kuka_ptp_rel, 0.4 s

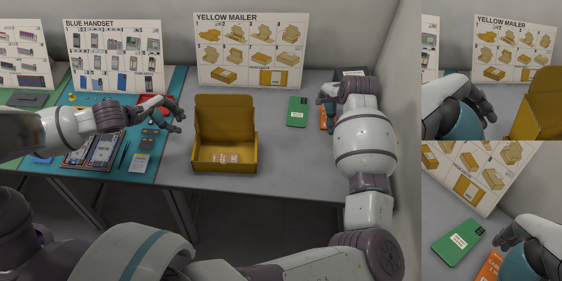R joints 62 44 -29 76 57 -64 -7, 849 -428 85, -1 1 -100, 96 28 -1, 119, tips 21 -14 152, 30 128 154, 6 130 155. L joints 63 50 -62 121 28 -53 96, 664 47 133, 11 -63 -77, -98 -18 0, 36, tips 22 -30 153, 30 -86 155, 6 -86 155. Torso joints 496. Base. Camera 22 -358 986, 55 25 -79, 29 -95 -10

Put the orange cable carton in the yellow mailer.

R: PTP_REL {A1 3.61, A2 -4.03, A3 -0.50, A4 -7.88, A5 -6.47, A6 2.07, A7 5.67}
L: PTP_REL {A1 -0.03, A2 0.01, A3 0.02, A4 0.21, A5 -0.15, A6 -0.16, A7 0.10}
L: GRIP(36.0)
